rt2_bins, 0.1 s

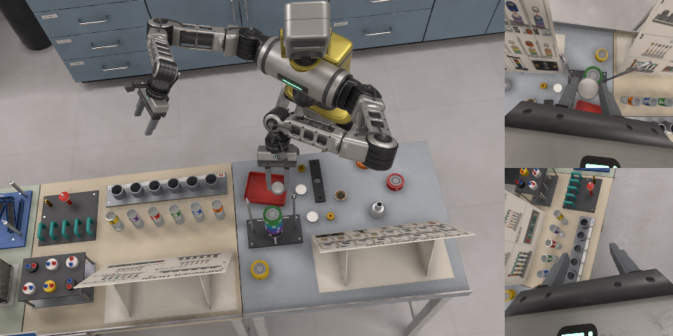R 495 -301 297, 52 -24 -82, -41 -91 0, 74. L 425 160 252, 48 31 -82, 54 -84 -1, 38. Base. Camera 954 598 1625, -34 -34 -88, -59 80 -8

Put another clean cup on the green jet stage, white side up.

0 128 128 128 128 128 128 83 130 125 115 128 128 136 252 128 128 128
